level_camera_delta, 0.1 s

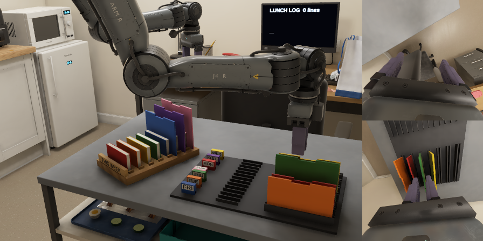R 269 414 861, 0 100 0, 43 0 90, 20. L 31 362 1563, 0 100 0, -42 0 91, 94. Base. Camera 1410, -1 36 93, 100 4 0

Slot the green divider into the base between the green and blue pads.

R501502500500500500500 L500500500
